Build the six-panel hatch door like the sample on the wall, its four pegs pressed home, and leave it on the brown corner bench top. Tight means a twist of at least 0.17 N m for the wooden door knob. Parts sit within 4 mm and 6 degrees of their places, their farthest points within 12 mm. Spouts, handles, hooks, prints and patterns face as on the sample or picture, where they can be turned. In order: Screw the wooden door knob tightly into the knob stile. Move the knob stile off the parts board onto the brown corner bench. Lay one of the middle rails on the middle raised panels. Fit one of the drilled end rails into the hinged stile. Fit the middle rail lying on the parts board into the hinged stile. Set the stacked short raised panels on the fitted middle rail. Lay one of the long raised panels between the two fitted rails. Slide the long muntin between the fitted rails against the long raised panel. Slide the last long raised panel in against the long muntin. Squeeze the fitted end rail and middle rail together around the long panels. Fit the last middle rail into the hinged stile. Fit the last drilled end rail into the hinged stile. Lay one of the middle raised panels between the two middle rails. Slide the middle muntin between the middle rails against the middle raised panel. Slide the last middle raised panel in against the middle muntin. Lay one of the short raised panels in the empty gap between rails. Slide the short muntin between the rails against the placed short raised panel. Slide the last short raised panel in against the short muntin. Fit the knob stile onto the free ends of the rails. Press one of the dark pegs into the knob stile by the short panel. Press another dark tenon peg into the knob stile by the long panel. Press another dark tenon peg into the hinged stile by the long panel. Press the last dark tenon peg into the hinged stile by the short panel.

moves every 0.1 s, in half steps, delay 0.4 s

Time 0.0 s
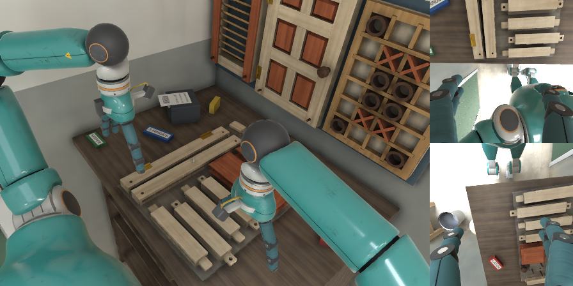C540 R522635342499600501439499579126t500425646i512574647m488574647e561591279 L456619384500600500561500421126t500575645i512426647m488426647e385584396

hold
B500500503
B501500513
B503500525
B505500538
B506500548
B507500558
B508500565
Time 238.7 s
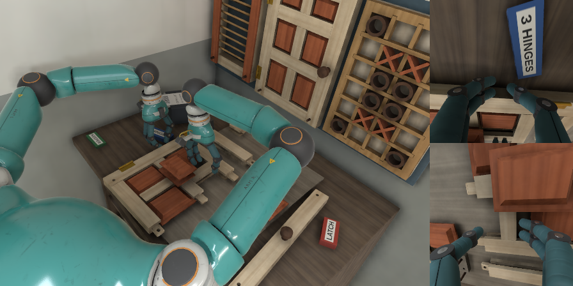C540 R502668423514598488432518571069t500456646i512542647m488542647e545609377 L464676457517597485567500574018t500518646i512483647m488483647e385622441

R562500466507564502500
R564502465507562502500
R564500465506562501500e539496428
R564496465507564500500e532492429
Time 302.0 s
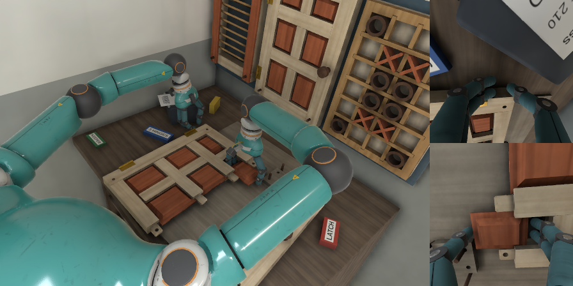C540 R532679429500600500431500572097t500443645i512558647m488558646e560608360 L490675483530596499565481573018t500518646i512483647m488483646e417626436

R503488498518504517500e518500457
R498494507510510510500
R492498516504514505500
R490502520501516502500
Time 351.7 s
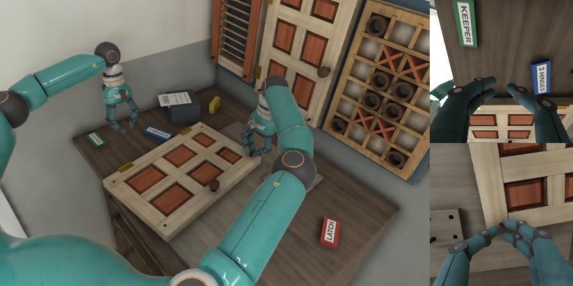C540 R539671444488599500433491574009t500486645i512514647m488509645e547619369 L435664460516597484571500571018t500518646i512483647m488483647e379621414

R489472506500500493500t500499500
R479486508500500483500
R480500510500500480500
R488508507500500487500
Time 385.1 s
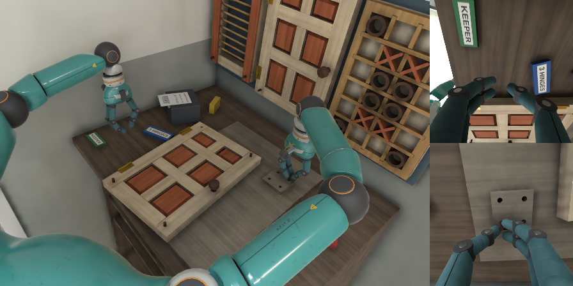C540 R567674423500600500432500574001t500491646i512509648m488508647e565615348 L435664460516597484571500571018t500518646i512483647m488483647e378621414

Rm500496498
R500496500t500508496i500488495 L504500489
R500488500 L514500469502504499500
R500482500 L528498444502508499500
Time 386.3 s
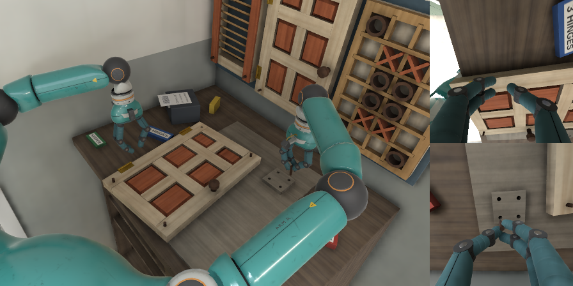C540 R566664424500600500433500574000t500493644i512509647m488503644e564613349 L448663433514598485580498560018t500518646i512483647m488483647e373618412

R427500552502516509500 L554496389500518497500
R438502544502514506500 L554498389500518497500e562480496
R457500532502510506500 L554498389499516498500e568482494
R476498518 L552496393499516498500e571486492
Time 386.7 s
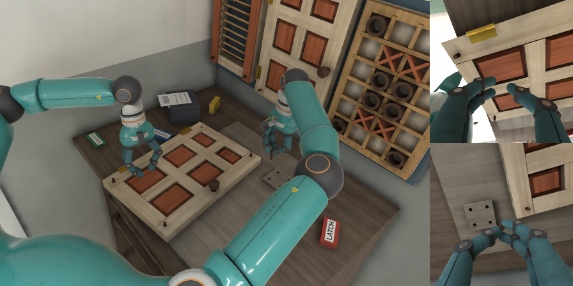C540 R550660436494600501442495581000t500493644i512509647m488503644e556611359 L460662408514598484587496550018t500518646i512483647m488483647e378616413

R490500507 L548496401500516497500
L538500421500512497500
L525498446499508498500
L513500470499504498500
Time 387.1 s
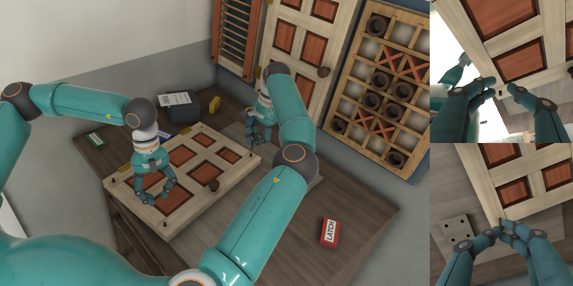C540 R538660444489599503450492586000t500493644i512509647m488503644e546613368 L473662384513598483592495538018t500518646i512483647m488483647e392613412

L506500488
hold
Rt500507497i500487494
hold
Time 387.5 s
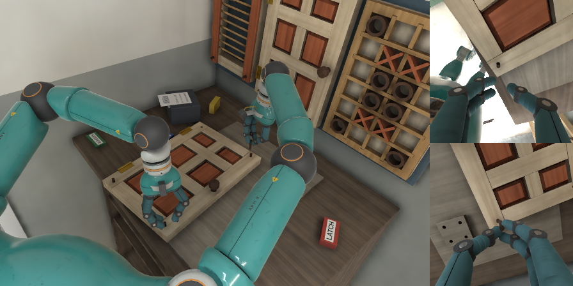C540 R538660445488599503450491586000t500493644i512509647m488503644e545613369 L480661369512598482595493530018t500518646i512483647m488483647e405610409

hold
hold
L497500502
hold
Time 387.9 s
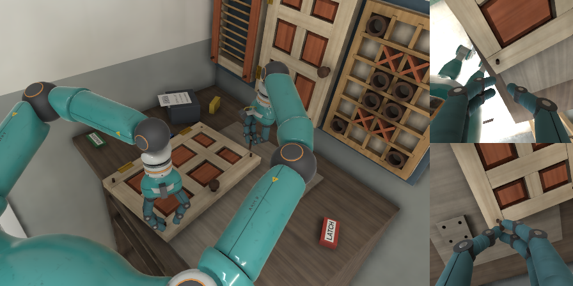C540 R538660445488599503450491586000t500493644i512509647m488503644e545613369 L480661368513598482595493530018t500518646i512483647m488483647e406610409

hold
hold
B503501505
B509505519
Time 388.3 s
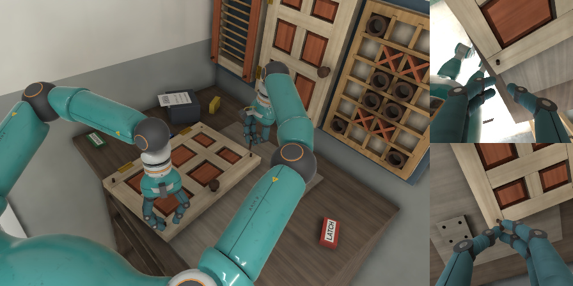C540 R538660445488599503450491586000t500493645i512509647m488503644e545613369 L480661368513598482595493530018t500518646i512483647m488483647e406610409

B517509537
L498502507 B524513551
B527514556
B525513552
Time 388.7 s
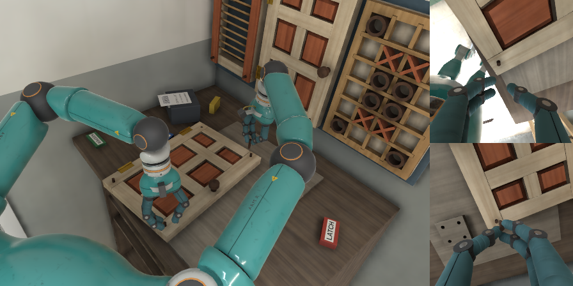C540 R536660446488599503449491585000t500493645i512509647m488503644e545613370 L479661369513598483595493531018t500518646i512483647m488483647e405610410

B519510541
B510506523
hold
hold
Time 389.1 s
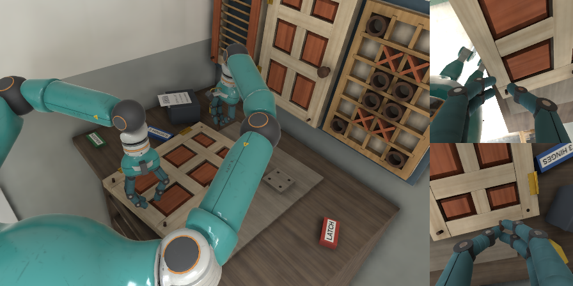C540 R509661472488599501436492577000t500493645i512509647m488503644e531613394 L465662387516598484589493545018t500518646i512483647m488483647e387610414

hold
hold
hold
hold
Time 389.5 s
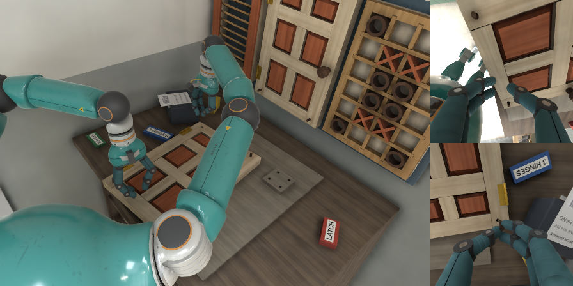C540 R497660480488599500432492573000t500493645i512509647m488503644e521613408 L458661392517598485586493551018t500518646i512483647m488483647e376610416

hold
R501510502504500499500 L506518501
R501520504506500498500 L509536506500498500500
R502516503504500499500 L511536504
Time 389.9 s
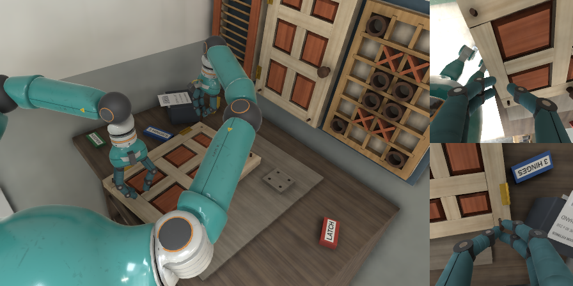C540 R498660479488599500432491573000t500493645i512509647m488503644e522613407 L458661392516598485586493550018t500518646i512483647m488483647e377610415

L508528504500498500500
L504520502
L503514500
L501510502
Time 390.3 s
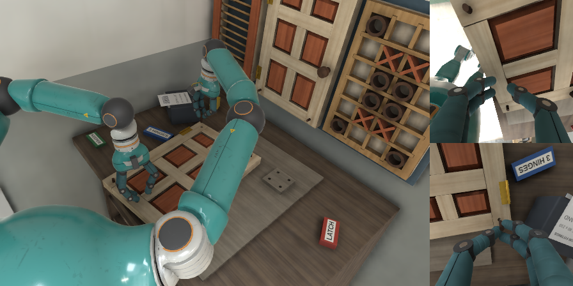C540 R498663480489599503432490572000t500493645i512509647m488503644e524614406 L460666393516598486586493551018t500518646i512483647m488483647e377612416

L500506500
L500504500
hold
Rt500507498i500486494 Li500499501
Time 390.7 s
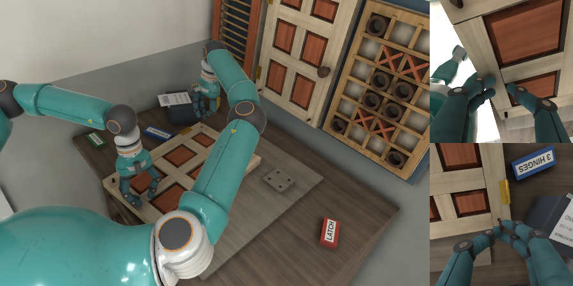C540 R498663480489599504432490572000t500493645i512509647m488503644e524614406 L461670393516598486585493552018t500518646i512483646m488483647e379615417

L500504500
hold
R503504500
R503508500 Li500498501
R503510500
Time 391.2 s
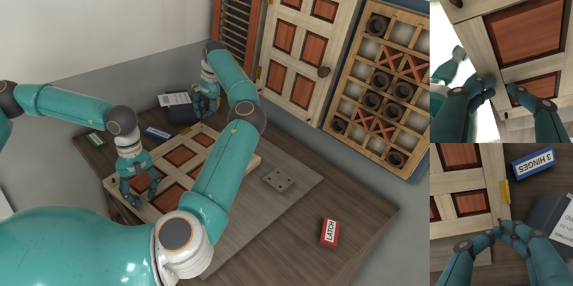C540 R498663480489599504432490572000t500492645i512508647m488503644e524614406 L461671393516598486585493552018t500518646i512484646m488483647e379615417

R500512500 Li500498502
R500512500
R500510500
R500508500 Li500497502
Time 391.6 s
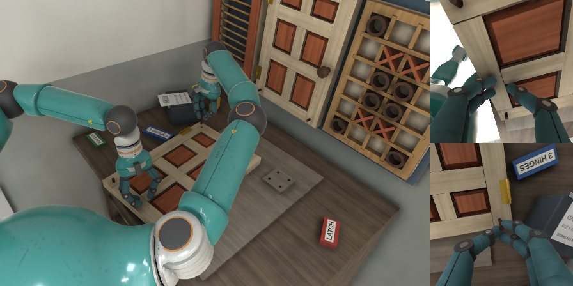C540 R498664480489599504432490572000t500492646i512508647m488503644e525614406 L461671393516598486585493552018t500518646i512484646m488483647e379615417

R501508502
R501508502
R500510500
R500510500 Li500496501
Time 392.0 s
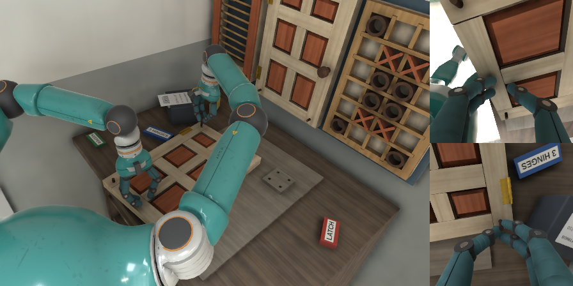C540 R498667480489599504432490572000t500492646i512508647m488503644e526616406 L461671393516598486585493552017t500518646i512484646m488483647e379615417

R500512500
R500512500
R500510500
R498506501
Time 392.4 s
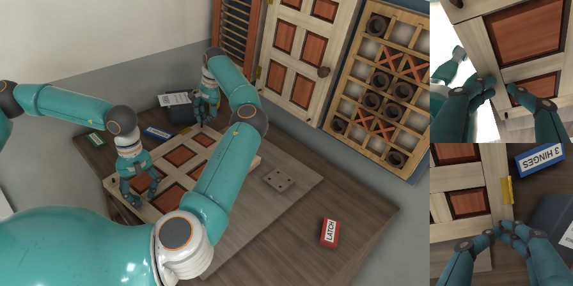C540 R498669480489599504432490572000t500492646i512508647m488503644e526616406 L461670393516598486585493552018t500518646i512484647m488483647e379615417

Li500496502
hold
R500500500
Rt500506497i500490495
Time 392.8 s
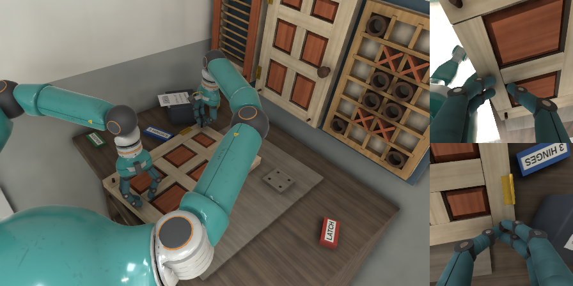C540 R498671480489599504432490572000t500492646i512508647m488503644e527617406 L461671393516598486585493552018t500518646i512483646m488483647e379615417

Rt500502499i500497499m500499500
Rt500499500i500501500m500501500
Rt500498500i500502500m500503500
Rt500496500i500503500m500504500
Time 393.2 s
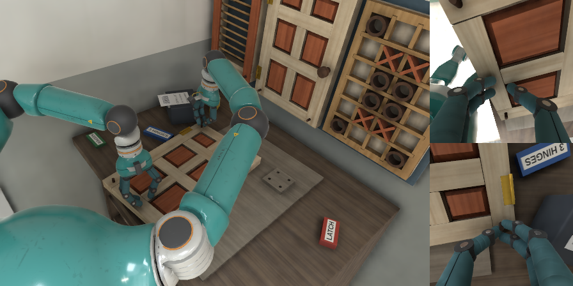C540 R498671480489599504432490572000t500492646i512508647m488503644e527618406 L461671393516598486585493552018t500518646i512483646m488483647e379615417

Rt500495500i500504499m500505500
Rt500493500i500505499m500507501
Rt500495500m500508502 Li500495502
Ri500502500
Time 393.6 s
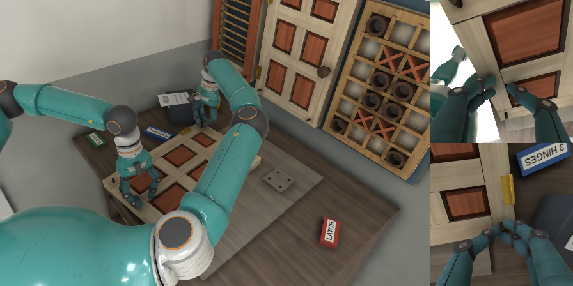C540 R498671480489599504432490572000t500491646i512511648m488504644e527618406 L461671393516598486585493552018t500518646i512483646m488483647e379615417

Rm500505502
R500498500
R498482501502500499500
R495470504499500496500
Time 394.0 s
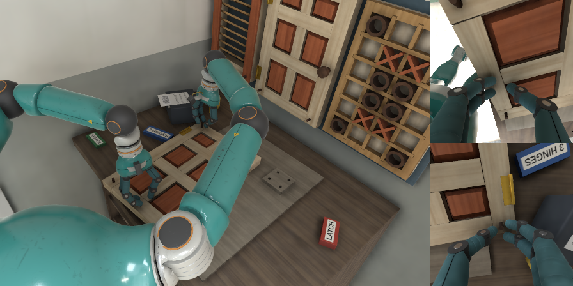C540 R498671480489599504432490572012t500484646i512515647m488511645e527618406 L461671393516598486585493552018t500518646i512483646m488483647e379615417

R484476509496500488500
R477494512494500482500
R480504510495500486500 L500506500
R491510504497502492500 L500508500
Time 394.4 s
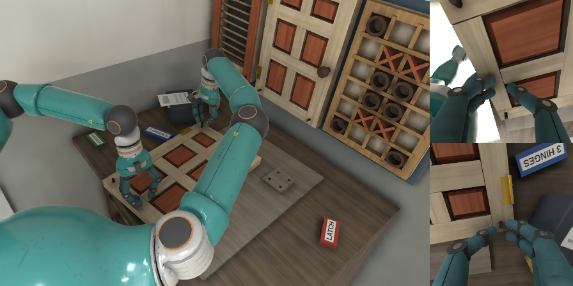C540 R498668480489599504432490572014t500484646i512515647m488515646e526617406 L461671393516598486585493552018t500518646i512483646m488483647e379615417

R498516501
R502522499499500498500
R502528499497498500500
R502532499
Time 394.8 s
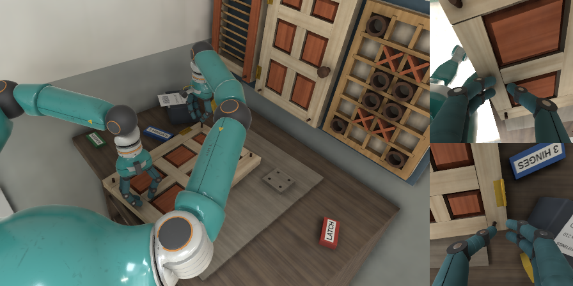C540 R494667482499600500431499573014t500484646i512515647m488515647e516616410 L461671393516598486585493552018t500518646i512483646m488483647e379615417

R502534499497500500500 Li500494503
R500530500t500496503
Rt500494504
Rt500492505
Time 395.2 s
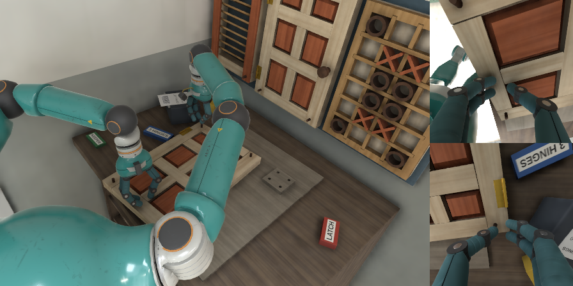C540 R495669481501600499431501573011t500487644i512515647m488515647e516617410 L461671393516598486585493552018t500518646i512483646m488483647e379615417

R500528503t500491505
Rt500490505
Rt500489506 Li500493503
Rt500488506
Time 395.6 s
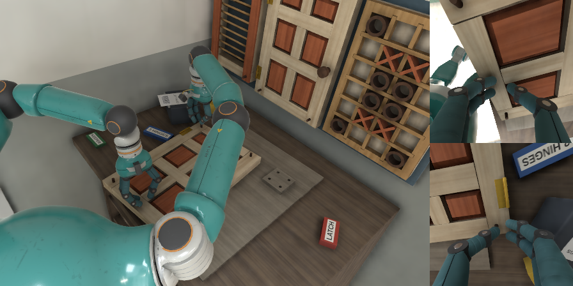C540 R495670481501600499432502573009t500489643i512515647m488515647e516618410 L461671393516598486585493552018t500518646i512484646m488483647e379615417

R500526503t500482506i500504500m500505500 Li500492503
R500510503t500471504i500512500m500513500e496496501
R498490504t500460501i500520500m500521500 L501506502
R501470504t500456498i500524500m500524500 L500490500
R500448500t500485498 L497470500
R498434484t500502499m500511500 L500440500i500499500
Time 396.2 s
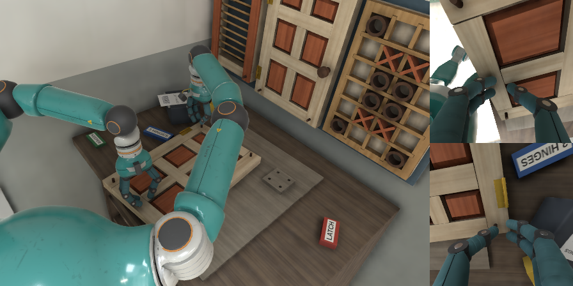C540 R495670481501600499431502573014t500486645i512517647m488516647e515618411 L461670393516598486585493552018t500518646i512484647m488483647e379615417

R498426467t500510500 L501424502i500505498
R498440444500498500500t500508500 L500426500
R498462427500496500500e572462456 L500436500i500505498
R497476412500496500500e577468450 L501448502
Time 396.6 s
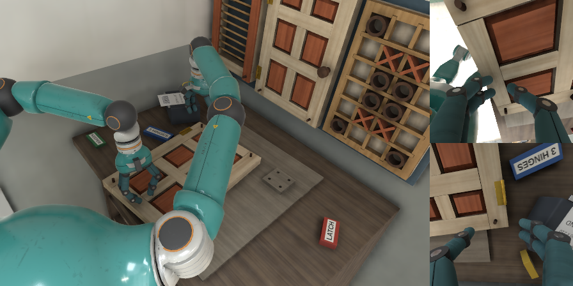C540 R494662481501600498431502573077t500446645i512540647m488540647e512614411 L461666393516598486585493552021t500518646i512477649m488483647e379613416

R493490400500496503500i500501500e581480444 L500460500
R492496393500496503500e578488441 L500472500
R493502388500496500500e570490440 L500488500
R493502390500496500500e560492443
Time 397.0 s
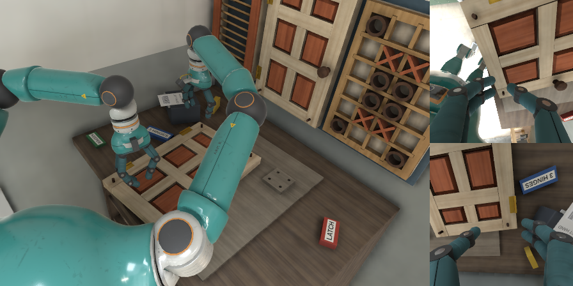C540 R494650468501600499430501571070t500455646i512542647m488543647e523606404 L461650393517598486585493552018t500518646i512482647m488483647e379606414

R494502402498496501500e547494450 L500502500500498500500
R496500418498496501500
R497502442
R498502467498498501500
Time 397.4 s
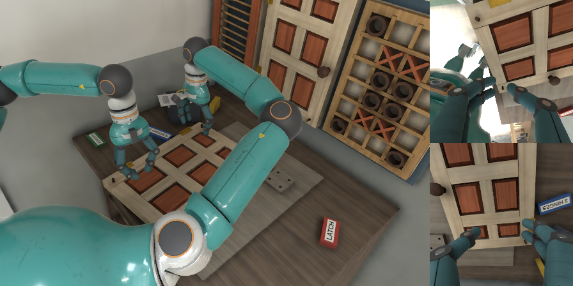C540 R492649444501600501428500569070t500456646i512543647m488543647e540602391 L461645393517598486585493552018t500518646i512483647m488483647e379603413

R498500487
hold
hold
hold
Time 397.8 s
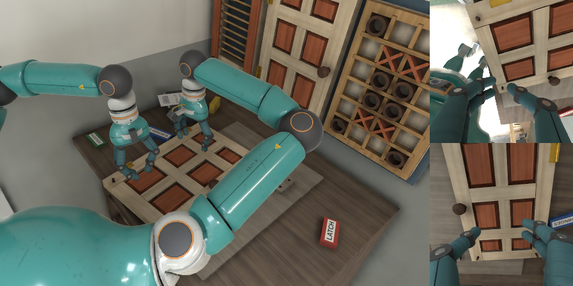C540 R491649428500600501426500568070t500456646i512543647m488543647e548601381 L461645393517598486585493552018t500518646i512483647m488483647e379603413

hold
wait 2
L502500499
hold
hold
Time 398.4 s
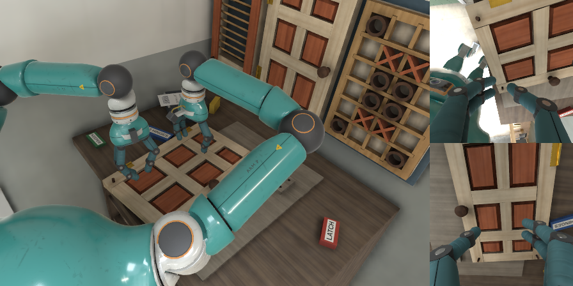C540 R491649427500600500426500567070t500456646i512543647m488543647e549601381 L461645393517598486585493552018t500518646i512483647m488483647e379603413

hold
R510496480t500493500i500507500m500507500 L494492499t500507500i500493500m500494500
R523488458t500490500i500510500m500510500 L489484498t500515500i500485500m500485500
R535480434 L488482497t500520500i500480500m500480500
R542476416 L486482498i500484500
R547476410 L487482500
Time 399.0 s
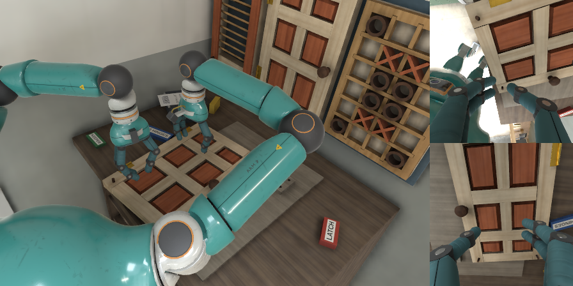C540 R491649427500600500426500567070t500456646i512543647m488543647e549601381 L461645393517598486585493552018t500518646i512483647m488483647e379603413

R549476408 L487482500
R548476407 L487482500
R546474408 L486480498
R546474411 L486480498
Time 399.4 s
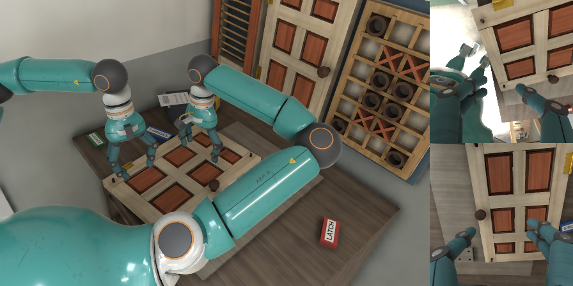C540 R498645414500600501426500567088t500447646i512552647m488552647e557603370 L458642393517598486585493552052t500535646i512466647m488466647e377601412

R543476418 L487482500
R533482438 L490484500
R522488459 L490486500
R510494480 L493492500
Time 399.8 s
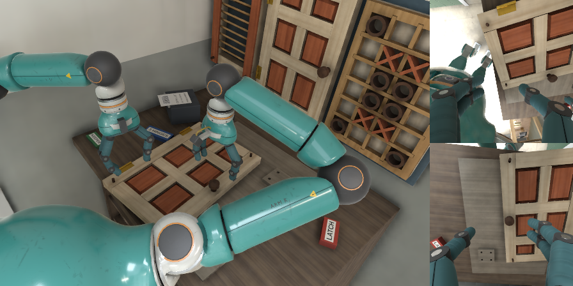C540 R509640394500600501426499567089t500446646i512552647m488552647e566608352 L455637392517598486585493552059t500539646i512462647m488462647e374599411

hold
R500500500 L500500500
hold
hold
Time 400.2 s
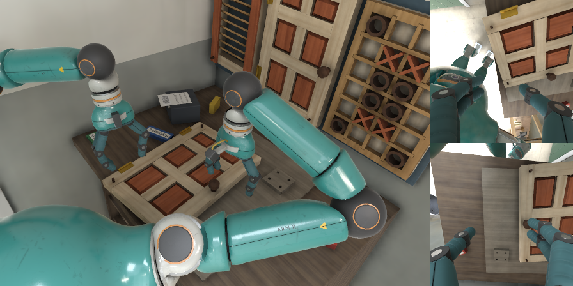C540 R516636379500600501426499567089t500446646i512552647m488552647e569613340 L453634392517598486585493552059t500539646i512462647m488462647e372598410

hold
hold
hold
hold
